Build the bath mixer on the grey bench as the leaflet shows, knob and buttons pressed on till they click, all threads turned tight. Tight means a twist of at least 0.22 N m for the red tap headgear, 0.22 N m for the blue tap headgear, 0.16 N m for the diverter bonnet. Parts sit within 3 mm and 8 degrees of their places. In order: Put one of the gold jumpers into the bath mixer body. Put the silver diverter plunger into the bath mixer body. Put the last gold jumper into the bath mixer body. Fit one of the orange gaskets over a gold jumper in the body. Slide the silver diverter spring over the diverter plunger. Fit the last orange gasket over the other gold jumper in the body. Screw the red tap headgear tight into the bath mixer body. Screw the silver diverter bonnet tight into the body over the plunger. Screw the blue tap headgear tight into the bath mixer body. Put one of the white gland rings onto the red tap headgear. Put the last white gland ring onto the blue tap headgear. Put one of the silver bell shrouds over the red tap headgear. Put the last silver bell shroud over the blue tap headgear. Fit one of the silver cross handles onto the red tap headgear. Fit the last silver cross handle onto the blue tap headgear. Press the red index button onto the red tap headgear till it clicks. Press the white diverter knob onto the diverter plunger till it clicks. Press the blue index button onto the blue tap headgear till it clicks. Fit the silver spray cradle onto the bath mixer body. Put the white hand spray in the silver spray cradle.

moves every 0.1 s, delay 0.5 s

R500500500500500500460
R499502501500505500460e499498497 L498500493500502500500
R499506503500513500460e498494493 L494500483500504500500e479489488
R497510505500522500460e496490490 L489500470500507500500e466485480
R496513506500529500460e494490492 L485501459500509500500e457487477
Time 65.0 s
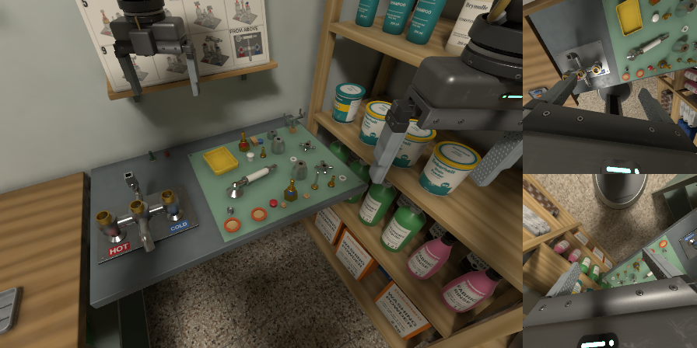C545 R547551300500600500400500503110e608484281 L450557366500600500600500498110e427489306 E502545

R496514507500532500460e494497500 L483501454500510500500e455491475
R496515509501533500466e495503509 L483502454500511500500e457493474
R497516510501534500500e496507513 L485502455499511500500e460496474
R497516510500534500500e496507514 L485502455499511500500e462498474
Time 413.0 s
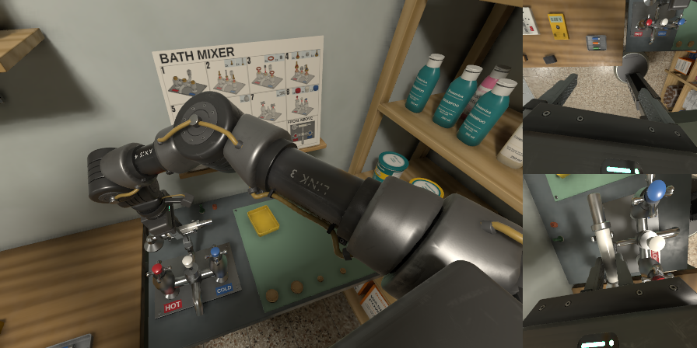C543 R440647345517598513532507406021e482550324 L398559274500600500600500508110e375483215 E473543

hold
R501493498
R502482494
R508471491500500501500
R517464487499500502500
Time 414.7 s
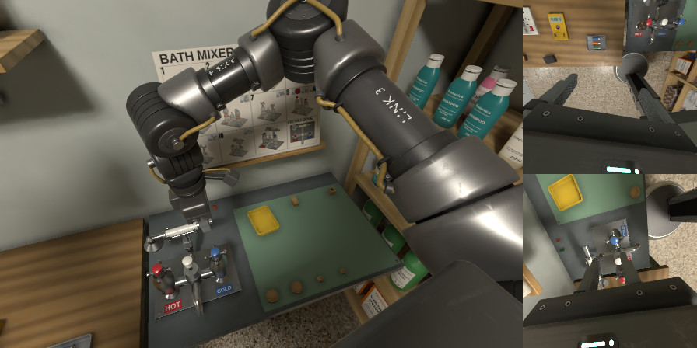C543 R470614331505600505532503405036e522517345 L398559274500600500600500508110e375483215 E473543

R500500499
hold
hold
hold
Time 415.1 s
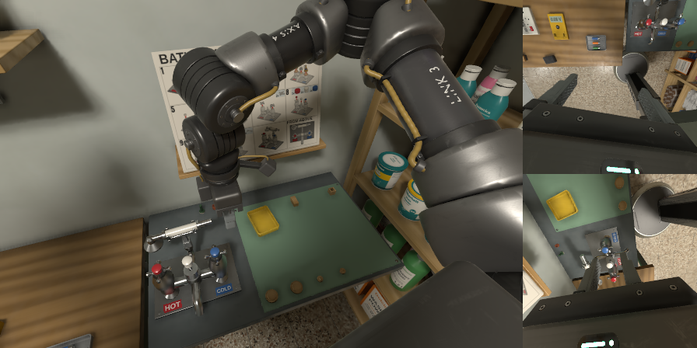C543 R482604327500600501531501405036e536512347 L398559274500600500600500508110e374483215 E473543

hold
hold
hold
R500500500
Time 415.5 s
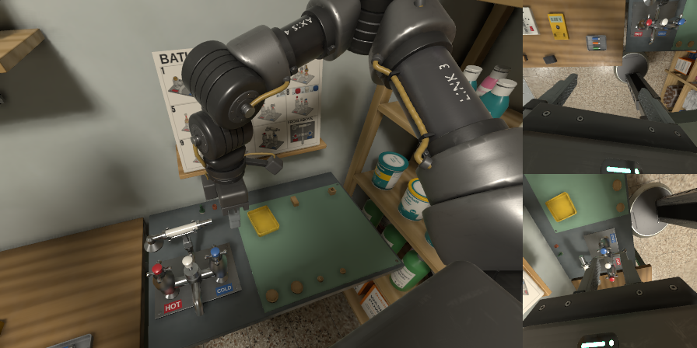C543 R483604327500600501531501405036e537512347 L398559274500600500600500508110e375483215 E473543

hold
hold
hold
hold
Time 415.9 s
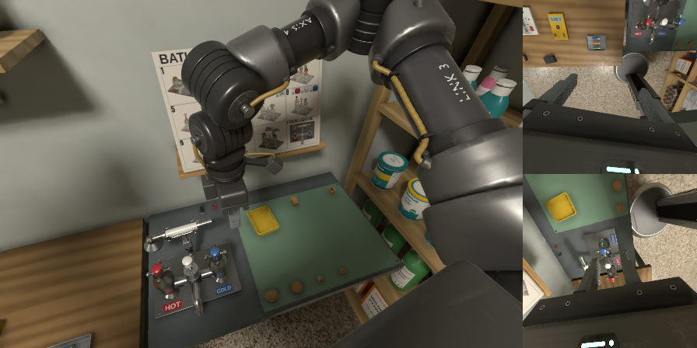C543 R483604327500600500531500405036e536512347 L398559274500600500600500508110e375483215 E473543

hold
hold
hold
hold
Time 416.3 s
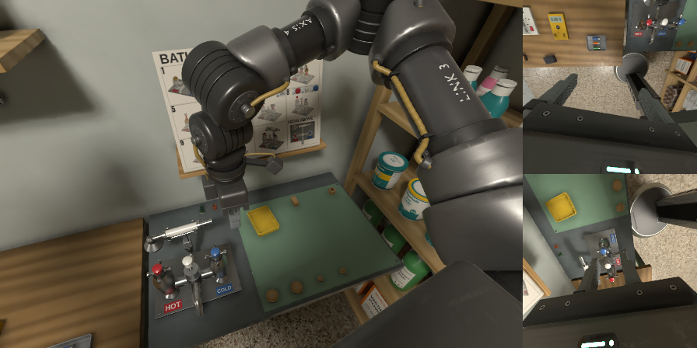C543 R483604327500600500531500405036e537512347 L398559274500600500600500508110e375483215 E473543

hold
hold
hold
hold
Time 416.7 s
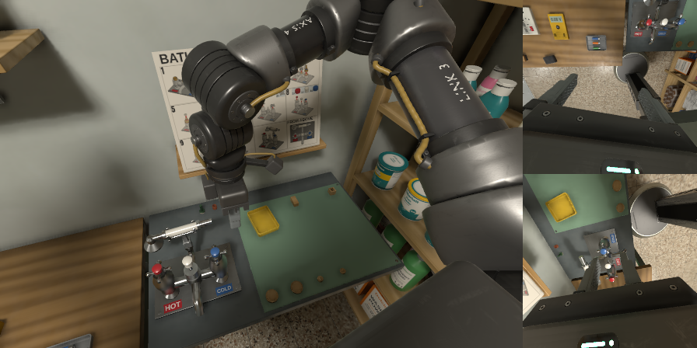C543 R483604327500600500531500405036e537512347 L398559274500600500600500508110e375483215 E473543

hold
hold
hold
hold
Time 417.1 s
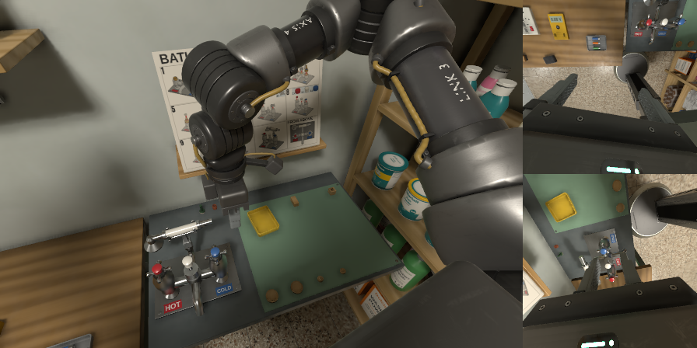C543 R483604327500600500531500405036e537512347 L398559274500600500600500508110e375483215 E473543

done
